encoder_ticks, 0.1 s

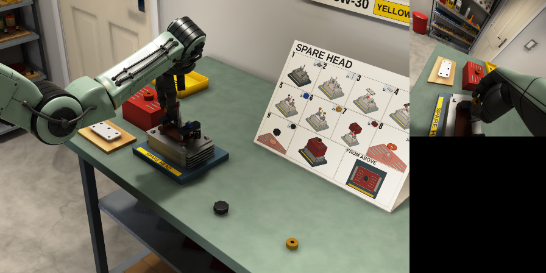R joints -7 39 67 32 -87 -59, 723 201 143, 0 0 -100, 34 94 0, 16, tips 20 39 148, 31 74 150, 8 74 149, -13 51 68. Torso joints 752. Base. Camera 111 -810 785, 49 69 -53, 81 -58 0
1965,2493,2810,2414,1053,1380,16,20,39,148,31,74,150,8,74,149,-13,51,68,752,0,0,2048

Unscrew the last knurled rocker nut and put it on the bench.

1965,2493,2809,2413,1056,1384,17,20,38,148,31,75,149,7,75,149,-13,51,68,752,0,0,2048
